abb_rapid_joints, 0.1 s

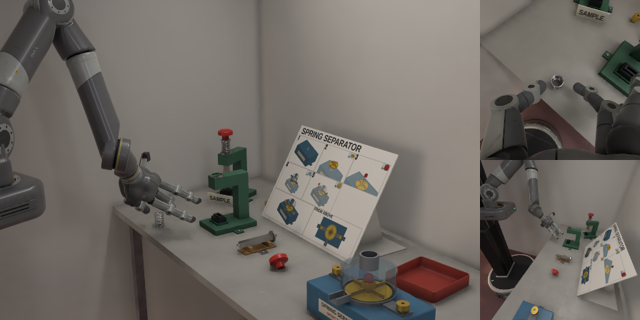R joints -24 43 -33 139 125 57 -79, 561 2 883, 61 19 -76, 34 -94 4, 51, tips 0 -38 176, 30 124 157, 0 36 178, -30 125 157. Torso joints 811. Base. Camera -627 -1369 1528, 72 64 -27, 65 -76 -3
MoveAbsJ [-23.7,43.2,-33.1,138.6,124.7,56.5,-78.7], vmax, fine, tool0;
g_MoveTo 50.5;
Set_thumb [0.0,-38.1,175.8];
Set_index [30.3,124.5,156.9];
Set_middle [0.0,35.8,177.7];
Set_ring [-30.3,124.6,157.1];
Set_torso [811.0];
Set_base [0.0,0.0,0.0];

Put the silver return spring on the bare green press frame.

MoveAbsJ [-23.8,43.7,-32.9,138.1,125.0,56.5,-78.5], vmax, fine, tool0;
g_MoveTo 48.8;
Set_thumb [0.0,-35.5,175.8];
Set_index [30.3,124.4,156.9];
Set_middle [0.0,33.8,177.7];
Set_ring [-30.3,124.0,157.8];
